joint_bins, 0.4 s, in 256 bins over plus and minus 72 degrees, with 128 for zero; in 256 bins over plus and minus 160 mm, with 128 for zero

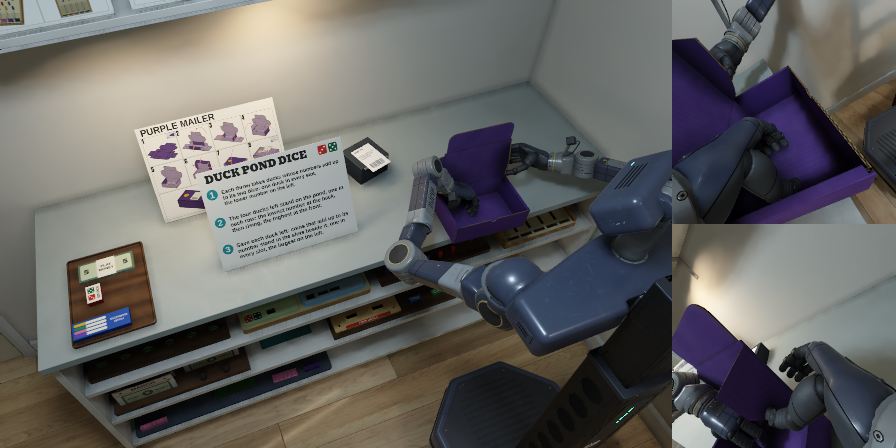R joints 61 79 -105 84 -2 23 158, 584 -142 128, 6 96 -26, 100 -6 0, 54, tips 15 8 124, 22 77 125, 3 76 125, -12 76 121, -28 76 110. L joints 18 65 -64 59 92 -83 -55, 520 17 19, -17 -3 -99, 1 100 -3, 50, tips 16 -15 125, 21 -80 125, 4 -80 125, -13 -80 121, -27 -81 110. Torso joints 482. Base. Camera -353 751 1290, 60 -22 -77, -36 -93 -1

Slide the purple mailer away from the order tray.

132 130 127 123 128 137 128 144 128 135 129 128 128 128 129 129 128 128 130 128 128 130 127 128 128 128 128 128 128 128 149 128 129 128 128 128 128 128 128 128 128 128 128 128 128 128 128 128 128 128
